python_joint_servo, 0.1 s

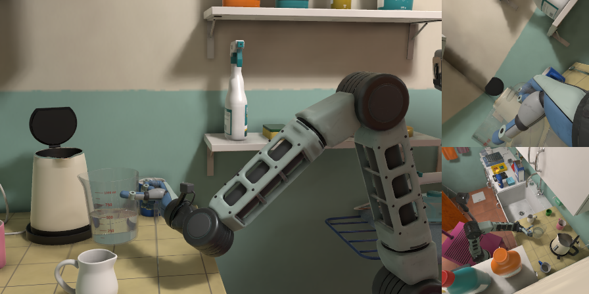R joints -51 12 -1 121 58 -75 52, 770 294 173, 84 51 18, 49 -86 11, 33, tips 16 -11 103, 18 35 53, 5 34 54, -8 32 48, -25 44 66. Camera 35 975 461, 58 -79 -20, -81 -59 1
arm.servo_j([-0.897, 0.209, -0.026, 2.113, 1.008, -1.316, 0.913])
arm.gripper.move(0.033)
arm.move_thumb(0.016, -0.011, 0.103)
arm.move_index(0.018, 0.035, 0.053)
arm.move_middle(0.005, 0.034, 0.054)
arm.move_ring(-0.008, 0.032, 0.048)
arm.move_little(-0.025, 0.044, 0.066)

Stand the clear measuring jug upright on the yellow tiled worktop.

arm.servo_j([-0.872, 0.150, -0.040, 2.085, 1.046, -1.256, 0.806])
arm.gripper.move(0.016)
arm.move_thumb(0.018, -0.002, 0.105)
arm.move_index(0.018, 0.036, 0.052)
arm.move_middle(0.005, 0.034, 0.053)
arm.move_ring(-0.008, 0.033, 0.048)
arm.move_little(-0.025, 0.043, 0.066)
